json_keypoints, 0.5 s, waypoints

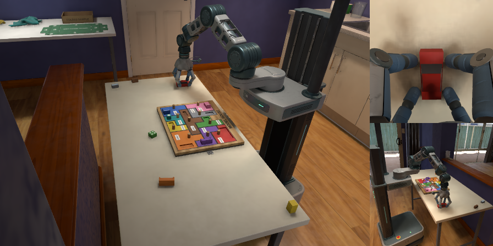R 279 -475 24, 0 0 -100, 86 50 0, 64, tips 0 -42 157, 42 0 157, 0 41 157, -41 0 157. Base. Camera 991 852 729, -40 -73 -56, -88 47 3
{"arm": {"points": [279.2, -475.3, 144.1, 242.9, -496.3, 24.1, 315.5, -453.9, 24.1], "thumb": [0.0, -41.7, 156.9], "index": [41.5, 0.0, 156.9], "middle": [0.0, 41.4, 156.9], "ring": [-40.8, 0.0, 157.2]}, "base": [0.0, 0.0, 0.000]}

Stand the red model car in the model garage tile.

{"arm": {"points": [279.4, -475.1, 142.8, 249.7, -492.5, 22.8, 309.2, -457.8, 22.8], "thumb": [0.0, -30.5, 157.7], "index": [34.7, 0.0, 157.5], "middle": [0.0, 37.7, 157.7], "ring": [-34.8, 0.0, 158.1]}}
